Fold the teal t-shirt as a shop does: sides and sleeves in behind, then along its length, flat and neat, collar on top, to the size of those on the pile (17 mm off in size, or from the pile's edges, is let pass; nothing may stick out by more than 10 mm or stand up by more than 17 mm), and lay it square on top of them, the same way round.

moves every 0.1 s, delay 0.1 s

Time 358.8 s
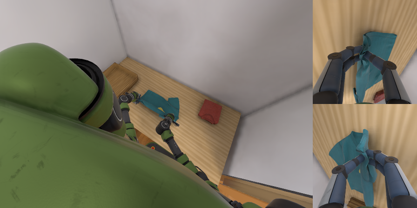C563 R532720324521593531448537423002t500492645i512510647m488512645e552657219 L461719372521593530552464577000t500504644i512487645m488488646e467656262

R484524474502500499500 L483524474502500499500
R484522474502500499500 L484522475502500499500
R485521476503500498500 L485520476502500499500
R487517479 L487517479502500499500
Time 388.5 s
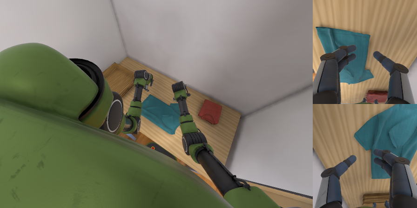C563 R549699367500600500444500417040t500471645i512528646m488528646e548641265 L486699394500600501556500583040t500529645i512472647m488472647e465655293

R502498502 L502498501
hold
hold
R500499499
hold
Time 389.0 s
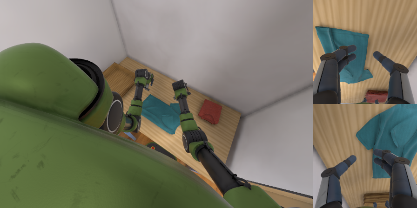C563 R549699369500600500444500417040t500471645i512528646m488528646e548640268 L487699395500600500556500583040t500529645i512472647m488472647e465655295

hold
hold
R500499498 L500498498
hold
hold
L501499498
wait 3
R500500498 L500500498
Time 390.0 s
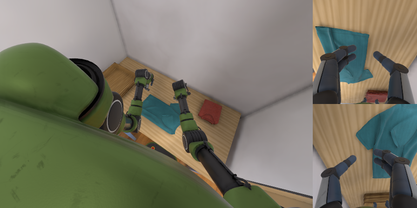C563 R549699369500600500444500417040t500471645i512528646m488528646e548640268 L487699395500600500556500583040t500529645i512472647m488472647e465655295

R500506498e500507501 L500506498e500507502
R500515498e500515501 L500515499e500516502
R501524498e500523501 L500524499e500523502
R501530499e500524502 L500530499e500526501
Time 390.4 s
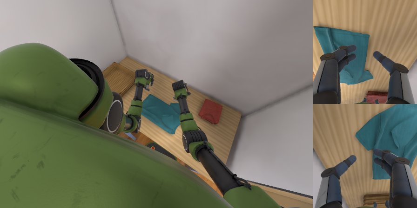C563 R549699369500600500444500417040t500471645i512528646m488528646e548639268 L487699395500600500556500583040t500529645i512472647m488472647e465654295

R501530499e500525502 L500530499e500526501
R500528499e500525502 L500527498e500526501
R500525499e500525501 L500525498e500526501
R500525498e500525501 L500524498e500526501
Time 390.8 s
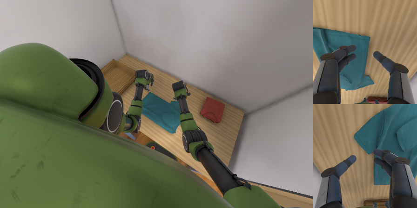C563 R549701369500600500444500417040t500471645i512528646m488528646e548638268 L487700395500600500556500583040t500529645i512472647m488472647e465654295

R500524498e500525501 L501524499e500525502
R500523499e500524501 L501524499e500525502
R500521499e500524502 L501522499e500525502
R500516499e500523501 L500516499e500524502
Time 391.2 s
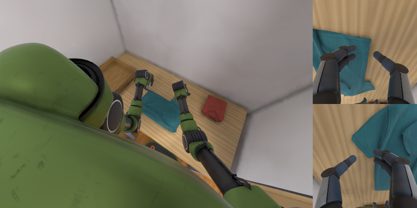C563 R549700369500600500444500417040t500471645i512528646m488528646e548639268 L487700395500600500556500583040t500529645i512472647m488472647e465654295

L500508499
hold
hold
hold
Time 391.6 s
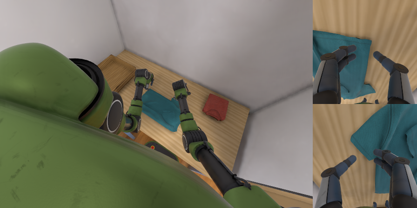C563 R549698369500600500444500417040t500471645i512528646m488528646e548640268 L487699395500600500556500583040t500529645i512472647m488472647e465655295

hold
R501500499
R501501499 L500501499
R502503499 L500503499
R502507500 L501506499
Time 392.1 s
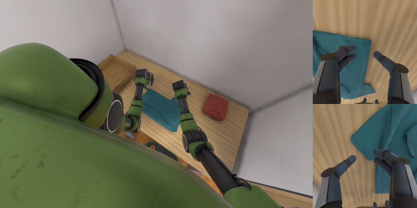C563 R549699369500600500444500417040t500471645i512528646m488528646e548640268 L487699395500600500556500583040t500529645i512472647m488472647e465655295

R504511500 L501510499
R504513500 L501513499500501500500
R505514500 L501514499
R504514501 L501514500
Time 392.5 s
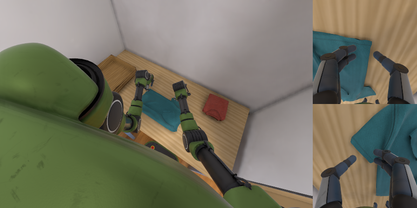C563 R550702370500600500444500417040t500471645i512528646m488528646e549639269 L487702395500600500556500583040t500529645i512472647m488472647e465655295

R505514501 L501514500
R505514501 L501513500
R505514500 L501513499
R503510500 L500509499
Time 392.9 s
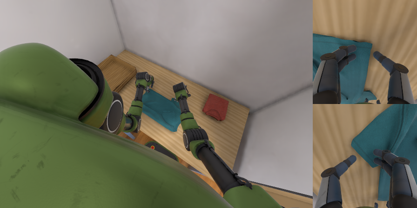C563 R552707370500600500444500417040t500471645i512528646m488528646e549638270 L487707396500600500557500582040t500529645i512472647m488472647e465655295

R502506500500501500500 L500506499
L500502500
hold
R501500498
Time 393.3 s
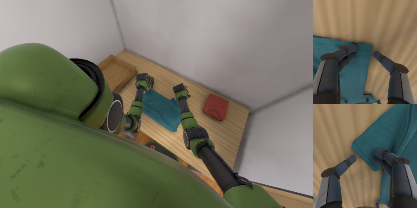C563 R553710371500600500444500417040t500471645i512528646m488528646e549637271 L487710396500600500557500582040t500529645i512472647m488472647e465655295

hold
hold
hold
L500500498
R500500499 L500501498
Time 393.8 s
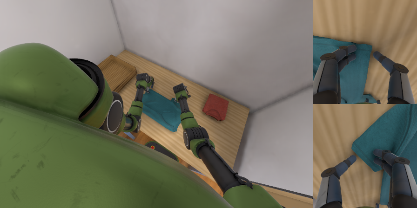C563 R553711371500600500443500418040t500471645i512528646m488528646e550637271 L487710396500600500557500582040t500529645i512472647m488472647e465655296

R500501499 L500502498
R500502499 L500503499
R500503499 L500504499
L500504499
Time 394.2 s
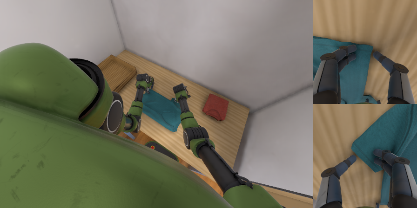C563 R553711371500600500443500418040t500471645i512528646m488528646e550637272 L487711396500600500557500582040t500529645i512472647m488472647e465655295

R500502498 L500504499
hold
R500502499m500500501 L501503499500500499500
Ri500501501m500500501
hold
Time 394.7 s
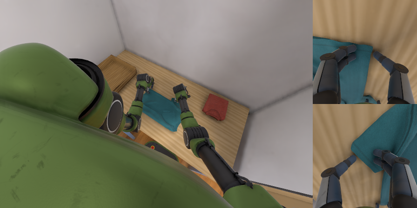C563 R553712371500600500443500418040t500471645i512527646m488528646e549637273 L487712397500600500557500582040t500529645i512472646m488472646e465655297

Lm500501501
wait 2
R500502498t500505500i500495500m500495500 L500503498t500495500i500505500m500505500
R499502497 L499503496
R498502496m500495500 L498503495t500495500m500505500
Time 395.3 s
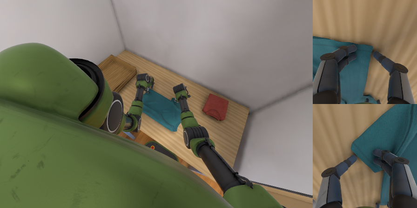C563 R553712371500600500443500418036t500473645i512526646m488526646e550637273 L487712397500600500557500582036t500527645i512473646m488473647e465655297

R498502495t500504500i500495500m500495500 L498502495t500495500i500505500m500505500
R498502495t500504500i500496500m500496500 L498502495t500495500m500504500
R498502495t500504500i500496500m500496500 L498502495t500495500i500504500m500504500
R498502495t500504500i500496500m500496500 L498503495t500495500i500504501m500504501
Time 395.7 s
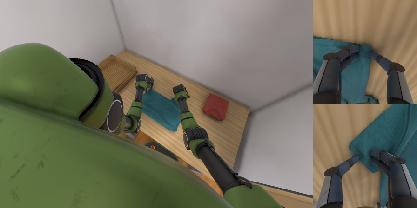C563 R552712370500600500443500418025t500478645i512520646m488521646e549638271 L487712395500600500557500582025t500520645i512479646m488478646e465655295

R498502495t500504500m500496500 L498503495t500495500i500503501m500504501
R498502495t500504500i500497501m500497501 L498502495t500495500i500503501m500504501
R499502495t500504500i500497501m500497501 L498503495t500495500i500504500m500504500
R499502495t500504500i500497501m500497501 L498503495t500495500i500504500m500504500
